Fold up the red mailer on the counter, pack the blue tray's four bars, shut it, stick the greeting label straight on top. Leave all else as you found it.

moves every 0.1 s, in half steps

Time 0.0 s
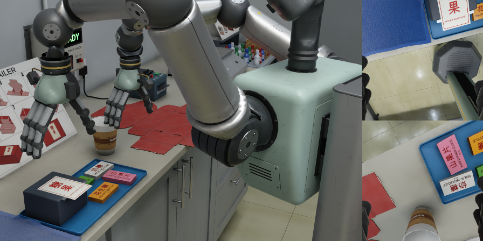C522 R467633580501600499431500428126t500425645i523574647m500574647r477574647e539556591 L438608484500600501570500572126t500576645i523426647m500426647r477426647e492524427

R504498500 L504498500
R504494500 L504494500
R504482500e496486498 L504482500e496484504
R504466500e496468498 L504466500e496466504
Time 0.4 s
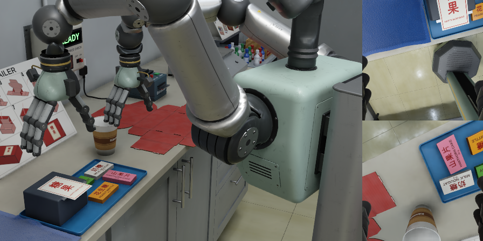C522 R466630580501600499431500428126t500425645i523574647m500574647r477574647e539555590 L438605484500600501570500572126t500576645i523426647m500426647r477426647e493523427

R504452500e496458496 L504452498e498456504
R504446498e497456492 L504444498e501454506
R504452498e497458494 L504450500e497456506
R504454500e496458496 L502454500e495456506
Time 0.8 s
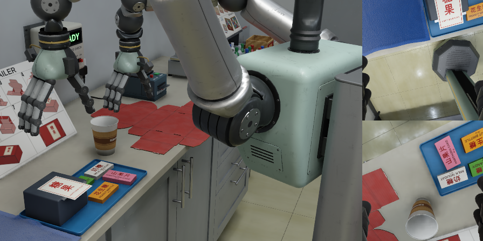C522 R467621580501600500431500428126t500425645i523574647m500574647r477574647e539544590 L438595484500600501570500572126t500576645i523426647m500426647r477426647e493513427

R504458500e496462498 L502458500e496458504
R502458500e496462498 L504458500e496458504
R504458500e496460498 L504458500e496458504
R504464498e496464500 L504464500e492462501
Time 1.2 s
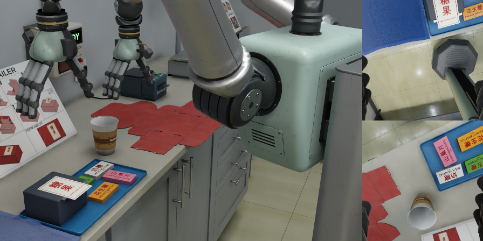C522 R466612580501600499431500428126t500425645i523574647m500574647r477574647e539535590 L438586484500600501570500572126t500576645i523426647m500426647r477426647e493504427

R504478498e496476502 L504478498e490472499
hold
hold
hold
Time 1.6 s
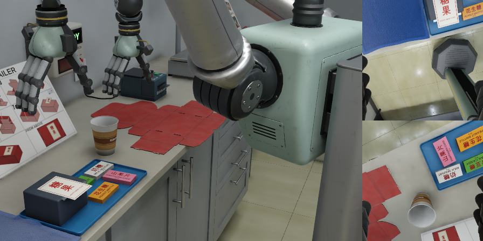C522 R466609580501600499431500428126t500425645i523574647m500574647r477574647e539532591 L438584483500600501570500572126t500576645i523426647m500426647r477426647e492500427

hold
hold
B500498501
B500493503
